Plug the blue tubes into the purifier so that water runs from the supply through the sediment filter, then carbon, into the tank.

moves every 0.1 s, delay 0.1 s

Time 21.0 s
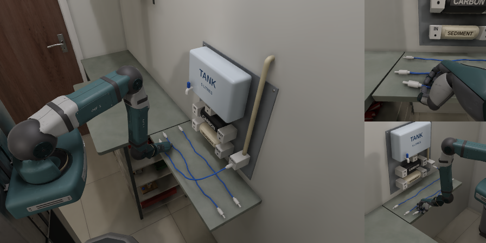C541 R472732464490577563598498518000t518536607i519556608m506543574e452607426

Rt500497500i500495500
Ri500495499
Ri501495499
Rt501509496i502493495m500500499
Rt502519490i504485489m500500497
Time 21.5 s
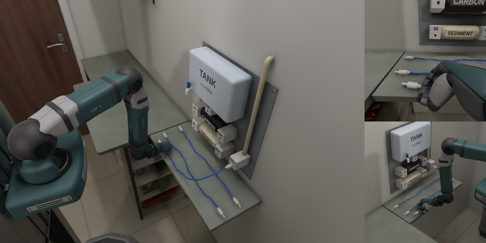C541 R472732464490577563598498518000t518533607i520550608m506543574e452607426

Rt502523486i502482485
Rt501519489i501485488m500500497
Rt501515492i502487491m500500497
Rt501513493i502489492m500500497
Rt502514492i503488491m500500497
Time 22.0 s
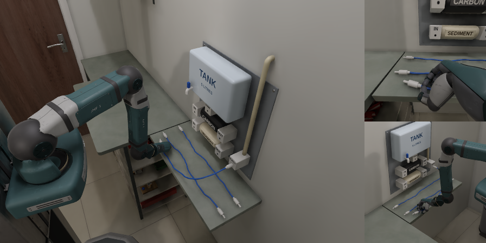C541 R472732464490577563598498518000t518535607i519550608m506543570e452607426

Rm500500497
Rt502515492i503487490m500500497
Rt502516491m500500497
Ri503486489m500500497
Rm500501498
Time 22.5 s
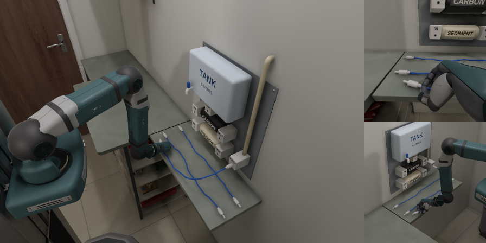C541 R472732464490577563598498518000t517535607i519551609m507544564e452607426

Rt502517490i503485488m500501498
Rm500501499
R501498500501502502500t502518489i503484487
R502493499503506506500
R506487499506511512500t502519489
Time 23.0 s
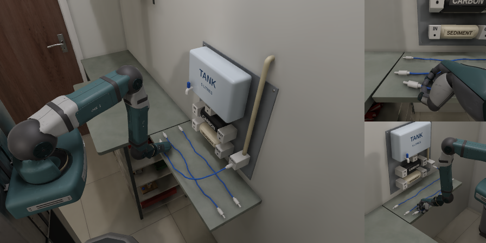C541 R473731464489575565599502515000t518535607i520551609m507545563e453605425

R511481499508517518500i504483486
R516479499509522522500t503520488
R519478499510524524500i504482485
R521478500510526524500t503522485i505480483
R523479500510527523500t503524483i505479481
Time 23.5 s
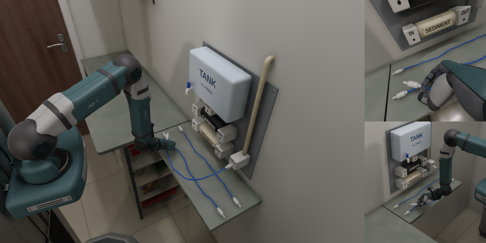C541 R482719465493556582587544477000t517536607i519551609m507545563e453592421

R524480501510527523500t504525482i506478480
R524481502509528522500
R524483504509528521500
R523486505508527520500t504525482
R520489505506524517500
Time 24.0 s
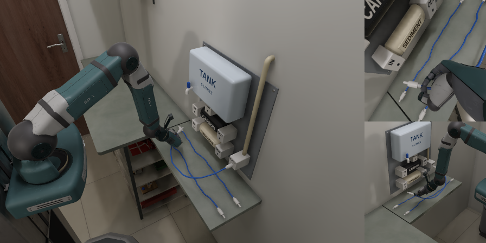C541 R495709467517544588545576453000t517536607i519551609m507545563e453582417

R516493504505518513500
R510496503503512508500
R505499501
hold
R500500499500500500500
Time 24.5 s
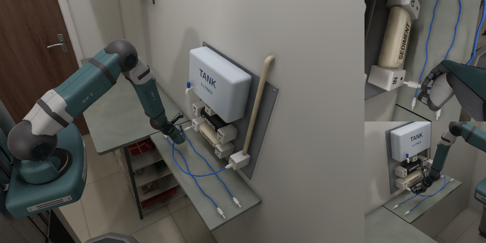C541 R499708468526543587530582451000t517536607i519551609m507545563e453580416

hold
R501499500500501501500
R502499501499503504500
R503498501498504505500
R503498501497504506500
R503498500498504505500
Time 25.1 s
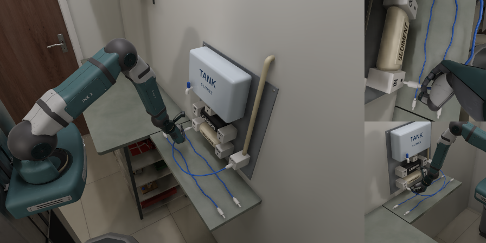C541 R500708468527547584521582447000t517536607i519551609m507545563e452579416

hold
R501499500
hold
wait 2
R501501500
R503501501
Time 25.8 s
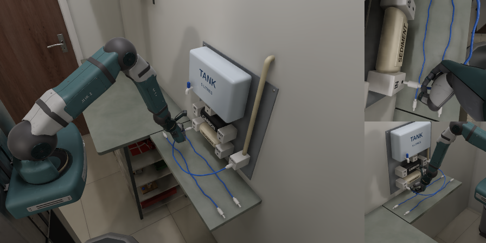C541 R500707469528548583519582446000t517536607i519551609m507545563e452579416

R504501502
R503500502
R503500501
hold
R502500501
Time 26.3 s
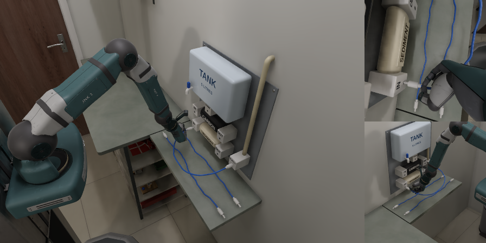C541 R502708469528548583519582446000t517536607i519551609m507545563e453580416

hold
R500499500
hold
hold
hold
